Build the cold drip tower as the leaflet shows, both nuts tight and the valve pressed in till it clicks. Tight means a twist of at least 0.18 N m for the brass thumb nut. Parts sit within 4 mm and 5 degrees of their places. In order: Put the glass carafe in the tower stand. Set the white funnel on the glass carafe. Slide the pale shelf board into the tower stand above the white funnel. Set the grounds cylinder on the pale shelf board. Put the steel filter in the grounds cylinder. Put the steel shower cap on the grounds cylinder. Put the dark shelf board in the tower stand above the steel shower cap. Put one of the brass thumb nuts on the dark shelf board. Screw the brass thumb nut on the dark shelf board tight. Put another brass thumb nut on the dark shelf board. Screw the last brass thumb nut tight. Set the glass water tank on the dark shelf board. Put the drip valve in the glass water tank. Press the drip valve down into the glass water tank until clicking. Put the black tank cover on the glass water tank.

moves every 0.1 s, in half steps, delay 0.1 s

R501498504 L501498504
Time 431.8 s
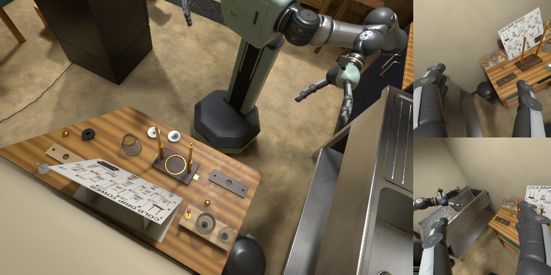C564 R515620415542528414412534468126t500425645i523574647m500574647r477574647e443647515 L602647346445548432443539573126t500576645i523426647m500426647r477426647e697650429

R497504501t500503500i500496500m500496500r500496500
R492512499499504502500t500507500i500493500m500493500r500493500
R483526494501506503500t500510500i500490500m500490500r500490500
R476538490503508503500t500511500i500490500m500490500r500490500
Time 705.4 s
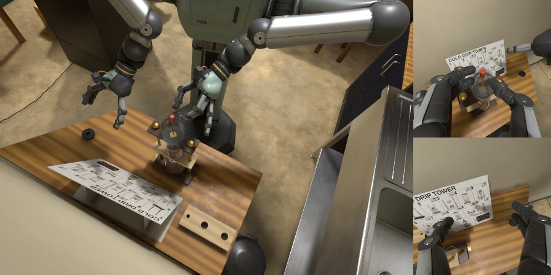C564 R433673350450569449426497568106t500437645i523559647m500560647r477603629e426569409 L498654344433555450443506582026t500522645i523479647m500478647r477398629e617588369

R455582531498508499500t500506500i500489500m500489500e459576465 L571514453517482489500e538500519
R455586533500508500500t500507499i500495500m500495500e443598470 L575522441517480489500e535508514
R452588536500508500500t500508499i500495500m500495500e440604479 L573526436517480489500e526512511
R452588536499508502500t500509499e445604487 L567526441515480488500
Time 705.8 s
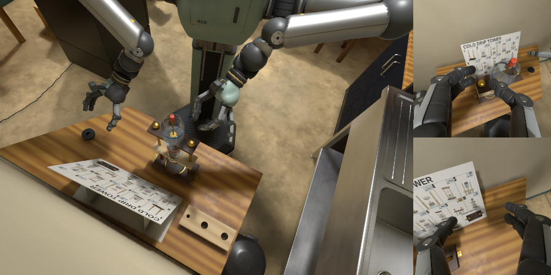C564 R423691357447570452430497572087t500444645i523548646m500548646r477603629e417585402 L513657334444565449433501574026t500522645i523479647m500478647r477398629e625588373

R452588536499508502500t500501500i500495500m500495500r500499501e448600499 L558522448512482489500
R454586535498508499500t500513500i500486499m500486499r500495504e449592514 L548518459509486493500
R454586535498508499500t500500501i500499500m500500501r500499500e452586524 L539514467506488494500
R454584535500508500500t500503500i500503500m500503500r500501499e459580528 L529510478504492495500
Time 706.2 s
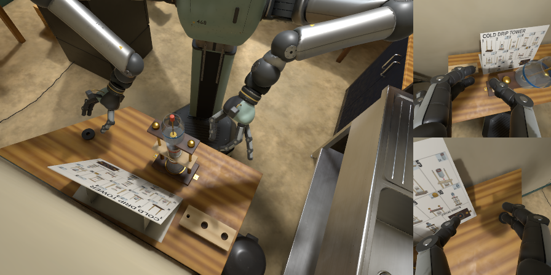C564 R412711364444569455435497576075t500450645i523542646m500542646r477602630e405606402 L526663322456574449424500565026t500522645i523479647m500478647r477398629e629590374

R454586535500508500500e454582541 L517506487503494497500
R457584534498508499500e449582561 L510502495
R457582534498506499500e452572579 L504500499
R459576532500506500500e459560575
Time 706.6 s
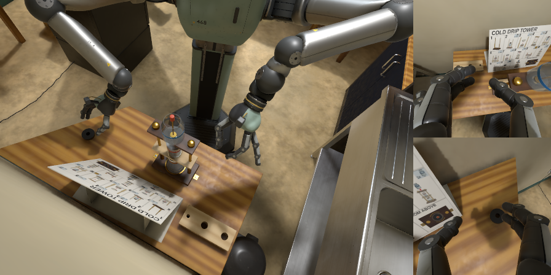C564 R402730371441569459440497580074t500453645i523545646m500545647r477603629e395624411 L531665318460576449421500561026t500522645i523479647m500478647r477398629e629590374

R466564526500506500500e473542559
R474552519499504497500e483522543
R482540515499502497500e491514531
R488528511e496510518
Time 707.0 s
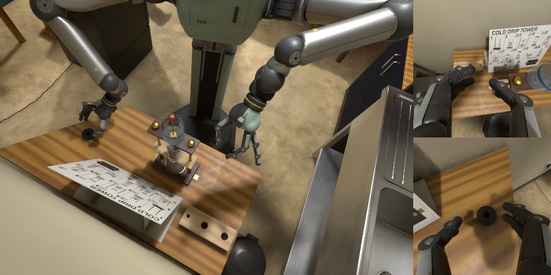C564 R393745377439569462444496583074t500453645i523545646m500545646r477603629e389635424 L531665318460576449421500561026t500522645i523479647m500478647r477398629e629590374

R495516507e499504508
R499508504498500499500e499506508
Re497504508
hold
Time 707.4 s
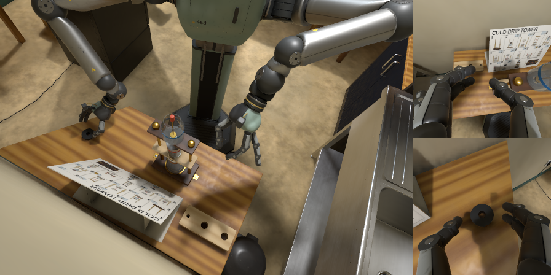C564 R391750379438569462445497584074t500453645i523545646m500545646r477603629e388637428 L531665318460576449421500561026t500522645i523479647m500478647r477398629e629590374

hold
hold
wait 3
R502496501
hold
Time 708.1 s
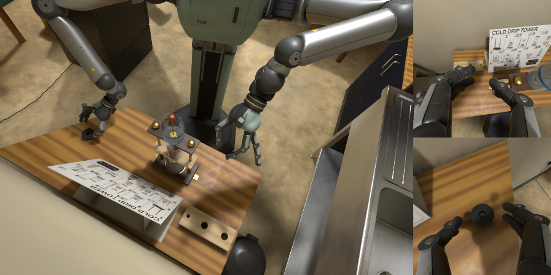C564 R391750379439569462445497583074t500453645i523545646m500545646r477603629e388637428 L531665318460576449421500561026t500522645i523479647m500478647r477398629e629590374

R502498501
hold
R501500503
R497506501e499506502
R492514497e504512501
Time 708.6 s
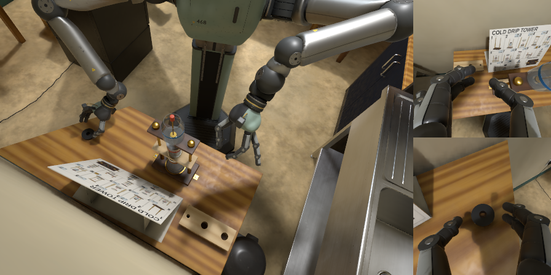C564 R391750379439569462445497583074t500453645i523545646m500545646r477603629e388637428 L531665318460576449421500561026t500522645i523479647m500478647r477398629e629590374

R489522494e503514497
R488528492501500498500e505518498
R490530492e506520496 L502498501
R491524495500500500500e505516493
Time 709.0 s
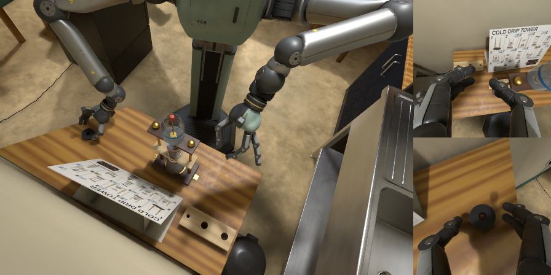C564 R389755377439569462445497584074t500453645i523545646m500545646r477603629e388640428 L531665318460576449421500561026t500522645i523479647m500478647r477398629e629590374

R495514496e504512495
R498508499e502510501
R499504502e501508504
Re499508510
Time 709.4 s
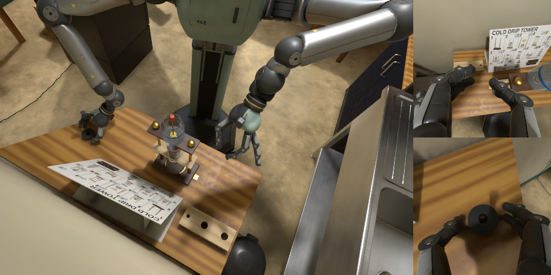C564 R387759376439569462445497584074t500453645i523545646m500545646r477603629e389643428 L531665317460576449421500561026t500522645i523479647m500478647r477398629e629590374

hold
hold
hold
hold
Rt500503500i500496500m500496500
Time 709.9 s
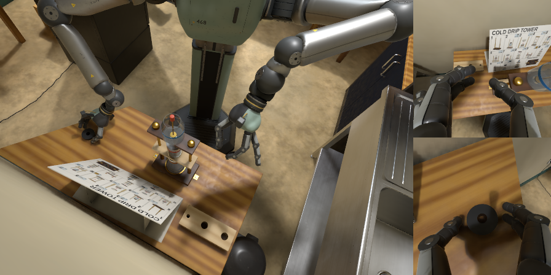C564 R387760376439569463445497584074t500453645i523545646m500545646r477603629e388643429 L531665317460576449421500561026t500522645i523479647m500478647r477398629e629590374

R502498501498502499500t500507500i500493500m500493500
Rt500510500i500490500m500490500e497506509
R501498503500500500500t500512500i500489500m500489500
Rt500502500i500498500m500498500r500499501e497508514
Rt500506499i500495499m500495499r500496504
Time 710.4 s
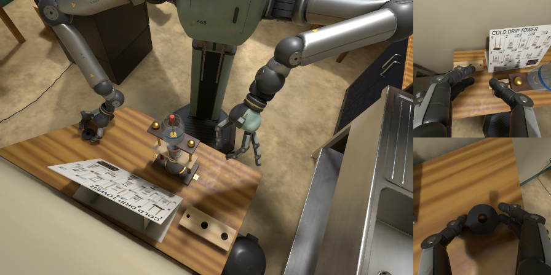C564 R387760376439570463446497584057t500461645i523536646m500536646r477603629e388644431 L531665318460576449421500561026t500522645i523479647m500478647r477398629e629590374

Rt500509498i500493499m500492499r500494505
Rt500511498i500492499m500491499r500494505
Rt500511498i500493499m500489499r500494505
Ri500495499m500487498r500494505
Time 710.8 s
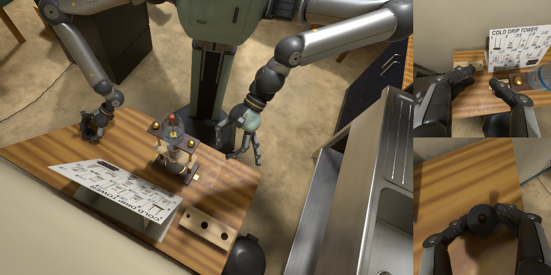C564 R387760376439570463446497584053t500465644i523531646m500535646r477599633e388645432 L531665318460576449421500561026t500522645i523479647m500478647r477398629e629590374

R502496501t500510499i500496500m500486498r500493505
R501486503
R502474501500498500500i500498500m500485498e494496523
R506460500500496500500r500495503e488488534
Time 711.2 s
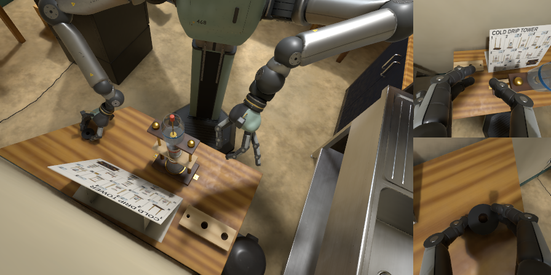C564 R387759376439570463446497584052t500466645i523524645m500536647r477591639e387644433 L531665317460576449421500561026t500522645i523479647m500478647r477398629e629590374

R513446500499494502500t500508498m500487498r500495503e488482536
R528432493499490502500i500501500m500488498r500495503
R544424488500490500500t500506499i500502501m500489499r500496502
R552426484500492500500e502494488
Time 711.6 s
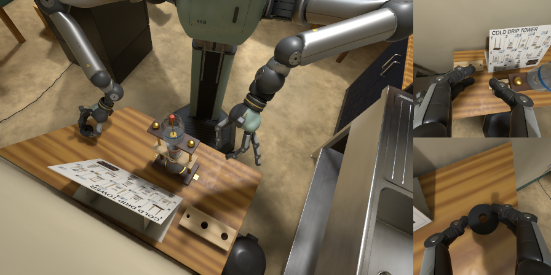C564 R390748375440569460442497581052t500466645i523524645m500536647r477586642e385641441 L531665318460576449421500561026t500522645i523479647m500478647r477398629e629590374

R555432483500492500500r500497501
R546444484500494500500m500487498r500497501
R530462491501496503500m500488498r500497501
R520476496501498503500t500506499m500489498r500496502
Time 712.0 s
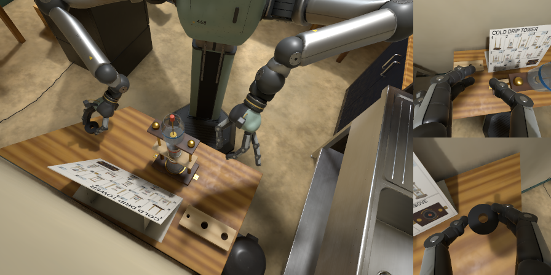C564 R402733371444570456436498577053t500466645i523525646m500536647r477581644e385640438 L531665317460576449421500561026t500522645i523479647m500478647r477398629e629590374

R518480496e510506459
R521480495500498500500e516488448
R526478492e518470430
R526480492500498500500e530448413
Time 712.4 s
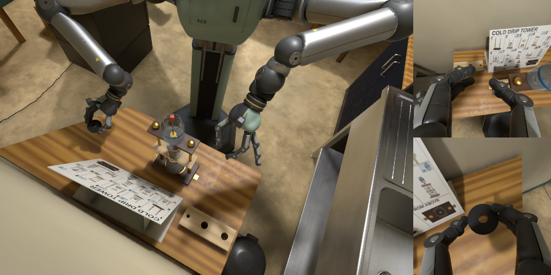C564 R406729370445570454435497576052t500466645i523525646m500536647r477578645e388640429 L531665318460576449421500561026t500522645i523479647m500478647r477398629e629590374

R529470491500496500500e545408395
R538448488501496503500e577382374
R551430482501494503500e597378379
R562424481501494503500e603386404
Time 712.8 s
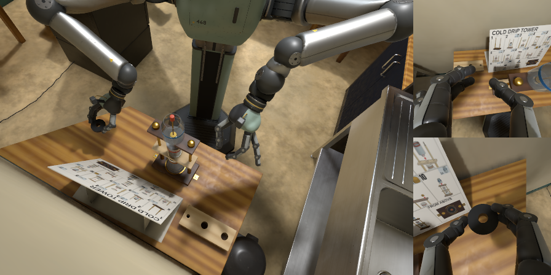C564 R413722367447570452432498573052t500466645i523525646m500536647r477578645e398623407 L531665317460576449421500561026t500522645i523479647m500478647r477398629e629591375

R570422480502492501500e600396431
R574422483502492501500e601400452
R574420483500492500500e605392471
R573422485500490500500e606388492
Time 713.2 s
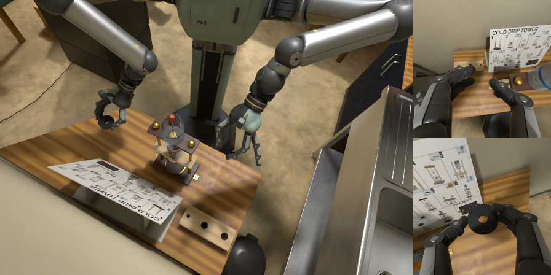C564 R427705362449569449428497569052t500466645i523525646m500536647r477577645e420599392 L531665317460576449421500561026t500522645i523479647m500478647r477398629e629590374

R573420485502490501500e591396512
R573422489502492501500e561418525
R573424491501492498500e539436535
R570424493501490498500e495474526
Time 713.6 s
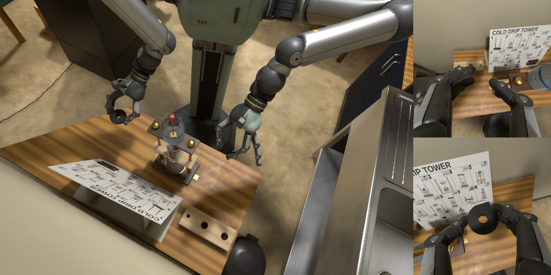C564 R443688358452569446423497564052t500466645i523525646m500536647r477577645e439577393 L531665318460576449421500561026t500522645i523479647m500478647r477398629e629590374

R570424494500490500500e486488516
R569424496500490500500e518462527
R575426498500490500500e558426552
R580426502500490500500e578414574
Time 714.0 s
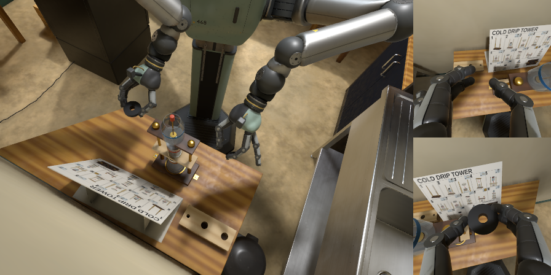C564 R458671356456570443419497558052t500466645i523525646m500536647r477577645e442568399 L531665317460576449421500561026t500522645i523479647m500478647r477398629e629590374

R582430503500490500500e572428574
R585434498500490500500e553454554
R581446492501490498500e537478528
R572460482501490498500e533490509
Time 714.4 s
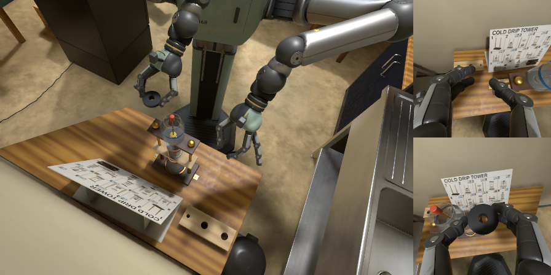C564 R477656356460569440415496552052t500466645i523525646m500536647r477577645e458553414 L531665318460576449421500561026t500522645i523479647m500478647r477398629e629590374

R561472477500492500500e532498498
R550484477500494500500e528504493
R541490480500494500500e522504491
R526492486
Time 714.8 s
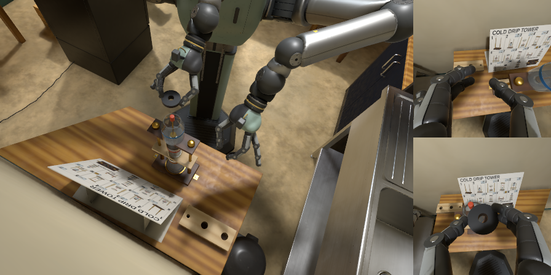C564 R491650351464570438412496547052t500466645i523525646m500536647r477577645e465551415 L531665317460576449421500561026t500522645i523479647m500478647r477398629e629591374

R515496494
R504498499
R500498500499498497500 L497498503
hold
